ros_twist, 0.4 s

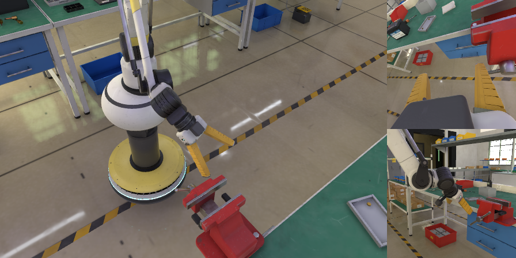R 419 -436 878, 71 -22 -67, -49 -83 -25, 111. Camera 401 -1038 1627, -8 70 -71, 99 14 2

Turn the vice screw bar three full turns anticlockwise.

twist: {linear: {x: -0.029, y: -0.052, z: -0.145}, angular: {x: 0.00, y: 0.00, z: 0.00}}
gripper: {position: 0.111}
